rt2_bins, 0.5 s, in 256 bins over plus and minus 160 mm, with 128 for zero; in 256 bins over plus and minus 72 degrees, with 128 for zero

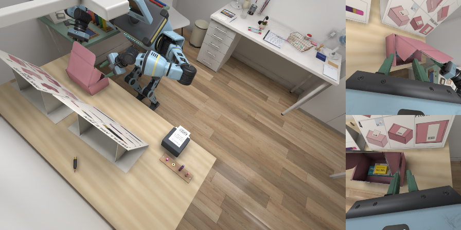R 521 -174 141, 66 21 -72, 28 -96 -3, 19. L 533 112 175, 41 -62 -67, -24 -78 58, 50. Base. Camera 936 752 878, -51 -20 -84, -58 79 17

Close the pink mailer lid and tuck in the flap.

0 149 126 130 141 154 130 211 139 123 145 90 186 127 139 128 128 128
